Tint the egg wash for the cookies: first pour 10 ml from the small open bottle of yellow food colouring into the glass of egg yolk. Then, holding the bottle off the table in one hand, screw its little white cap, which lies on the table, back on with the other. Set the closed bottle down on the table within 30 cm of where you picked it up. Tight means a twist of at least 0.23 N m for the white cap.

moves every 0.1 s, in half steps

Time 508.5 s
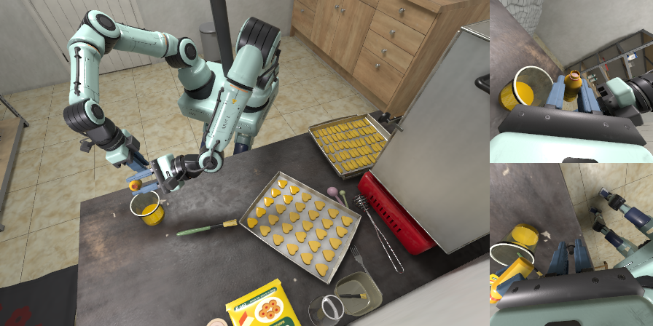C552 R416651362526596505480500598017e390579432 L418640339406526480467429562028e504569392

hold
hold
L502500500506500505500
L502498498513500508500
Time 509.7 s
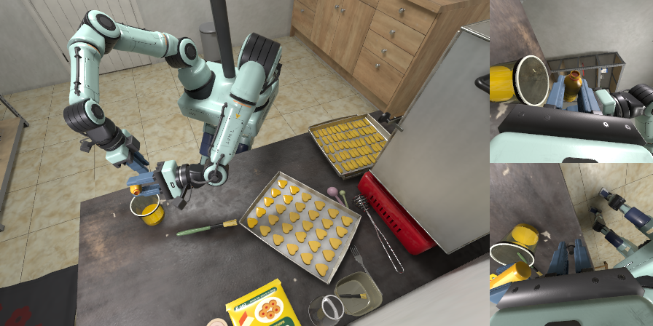C552 R417651362526596505480500598017e390579432 L418639337402512488485405529028e505576386

L502500496534500520500
L500500498529500515500
L500502500523500513500
L500502500517500508500
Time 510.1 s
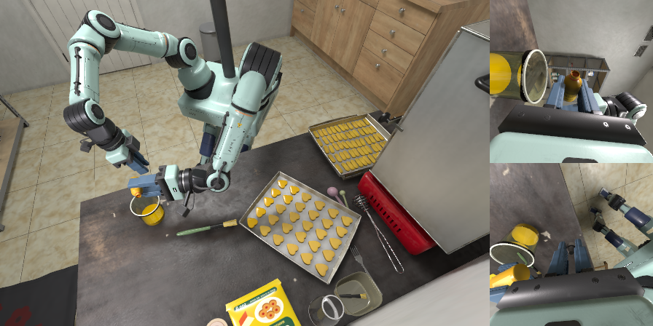C552 R417651362526596505480500598017e390579432 L419639337401504489495401511028e505580384

L500502500510500505500
hold
hold
hold
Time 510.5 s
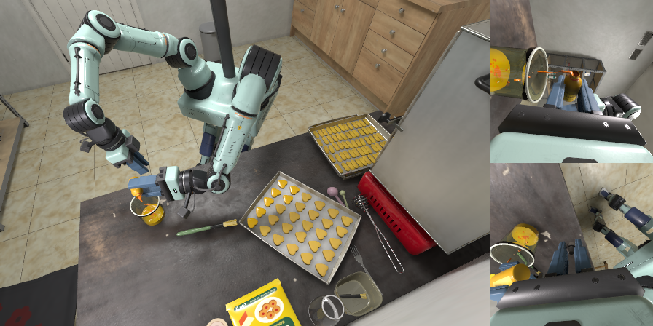C552 R417651362526596505480500598017e390579432 L419639337401502489497400507028e505581383

hold
hold
hold
hold
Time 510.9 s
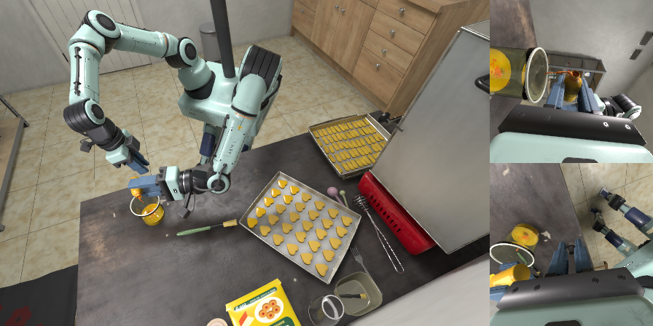C552 R417651362526596505480500598017e390579432 L419639337401502489497400507028e505581383

hold
hold
hold
hold
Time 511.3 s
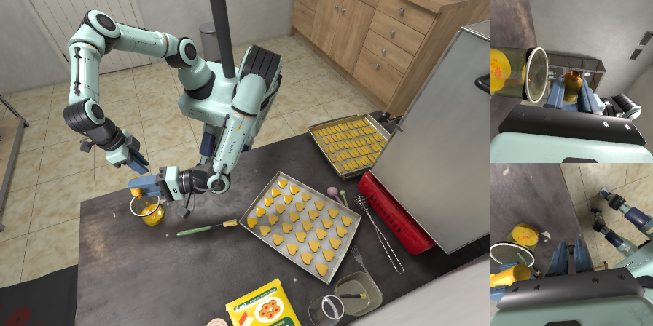C552 R417651362526596505480500598017e390579432 L419639337401502489497400507028e505581383

hold
hold
hold
hold
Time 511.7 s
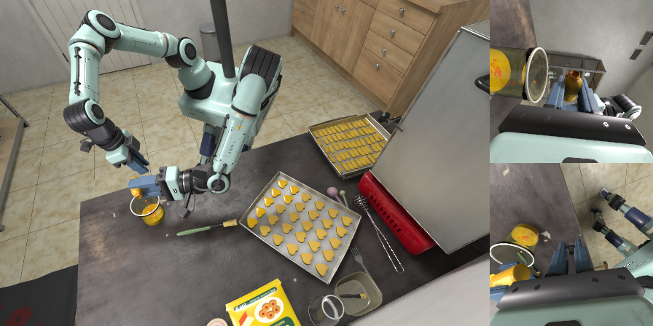C552 R417651362526596505480500598017e390579432 L419639337401502489497400507028e505581383

hold
hold
hold
hold
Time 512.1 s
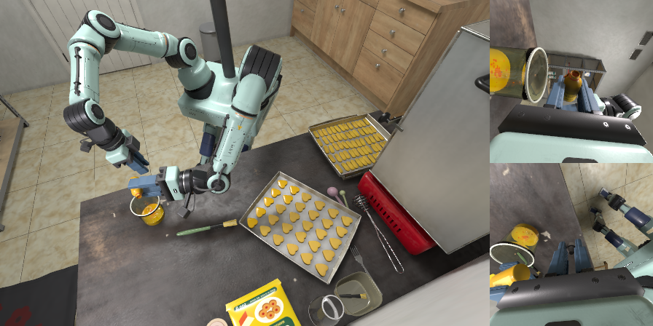C552 R417651362526596505480500598017e390579432 L419639337401502489497400507028e505581383

hold
hold
hold
hold
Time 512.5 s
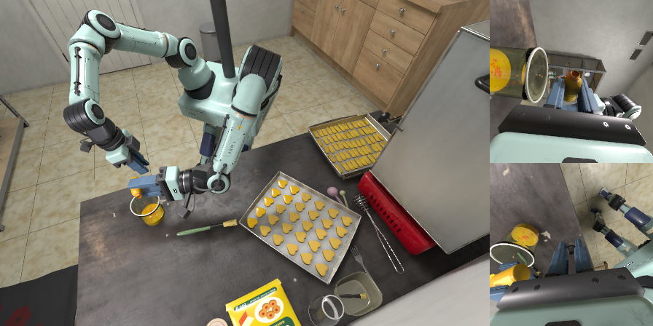C552 R417651362526596505480500598017e390579432 L419639337401502489497400507028e505581383

hold
hold
hold
hold
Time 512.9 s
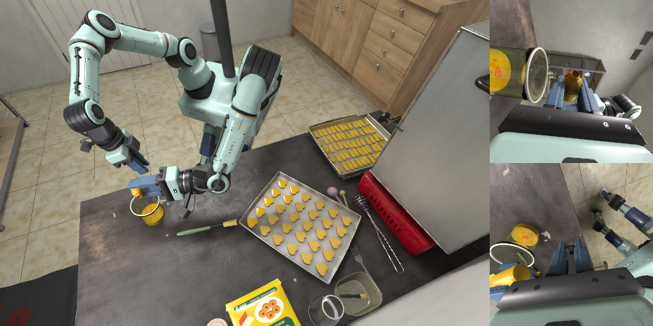C552 R417651362526596505480500598017e390579432 L419639337401502489497400507028e505581383

hold
hold
hold
hold
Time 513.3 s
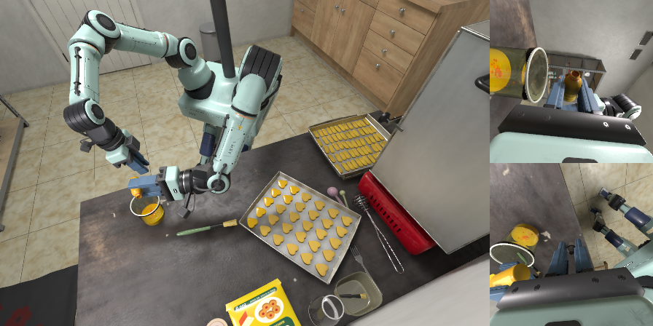C552 R417651362526596505480500598017e390579432 L419639337401502489497400507028e505581383

hold
hold
hold
hold
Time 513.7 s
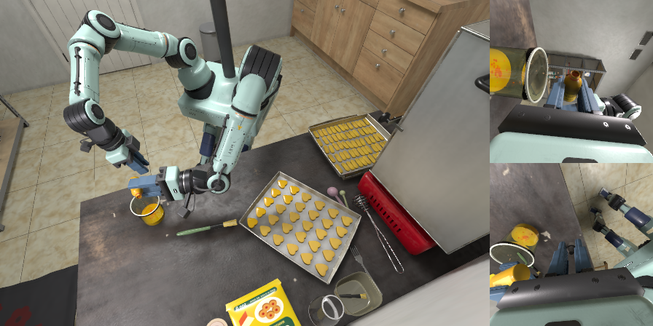C552 R417651362526596505480500598017e390579432 L419639337401502489497400507028e505581383

hold
hold
hold
hold
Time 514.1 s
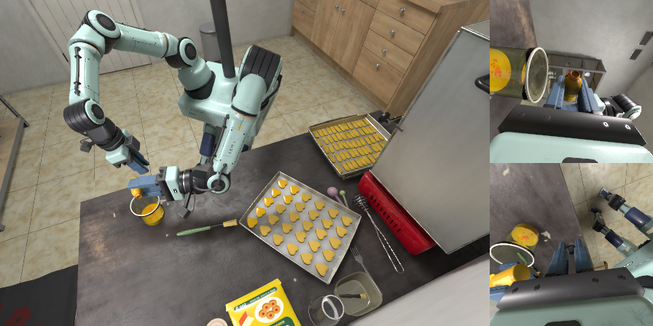C552 R417651362526596505480500598017e390579432 L419639337401502489497400507028e505581383

hold
hold
hold
hold
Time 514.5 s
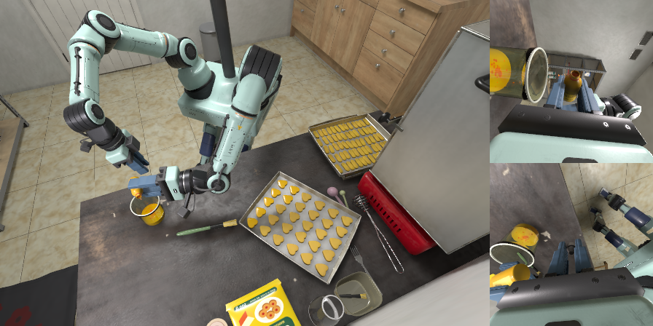C552 R417651362526596505480500598017e390579432 L419639337401502489497400507028e505581383

hold
hold
hold
hold
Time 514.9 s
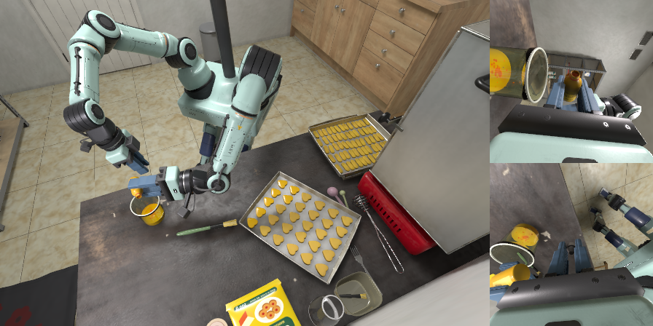C552 R417651362526596505480500598017e390579432 L419639337401502489497400507028e505581383

hold
hold
hold
hold
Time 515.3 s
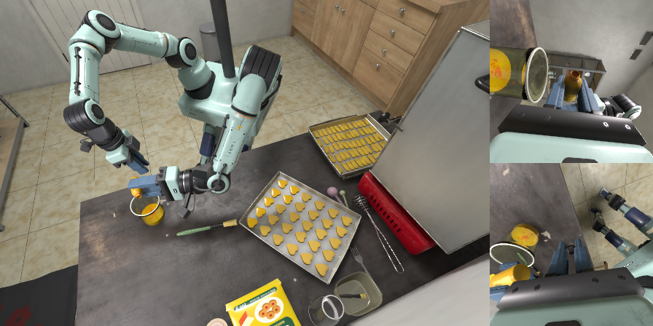C552 R417651362526596505480500598017e390579432 L419639337401502489497400507028e505581383

hold
L500500502511500505500
L500500502519500510500
L500502502519500510500
